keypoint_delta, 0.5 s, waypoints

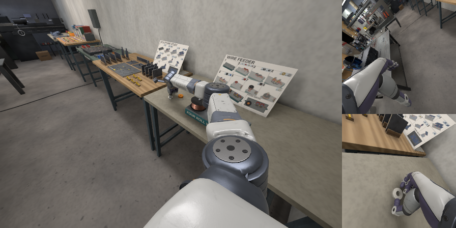R -3 499 805, 0 100 0, 13 0 99, 21, tips 16 22 107, 17 72 107, 6 44 73, -10 40 65, -21 39 59. L -591 -69 -114, 0 100 0, 81 0 -58, 96, tips 15 12 123, 21 -106 124, 4 -106 125, -13 -107 122, -28 -104 102. Base. Head -55 40. Camera 505, 0 64 77, 100 0 0

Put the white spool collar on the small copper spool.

R500510500499500492501500507t500495499i499505500m500500501r500500501l500500500 L500500500 B500500500 E500500
